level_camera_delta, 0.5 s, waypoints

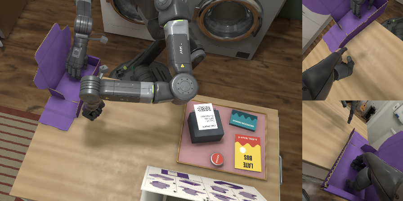R -255 1150 773, 1 100 0, -36 1 -93, 41, tips 15 19 124, 21 78 126, 5 74 126, -12 75 122, -28 77 109. L -124 1067 523, 55 83 -14, 77 -56 -30, 0, tips 31 -83 88, 27 -144 97, 5 -40 64, -10 -37 58, -21 -38 54. Base. Camera 1988, 4 87 48, 100 -5 0

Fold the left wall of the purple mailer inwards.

R502514506505500499485t500500500i501489498m499501500r500500500 L442533496499508500500t500500500i500500500m500500500r500500500l501500501 B500500500
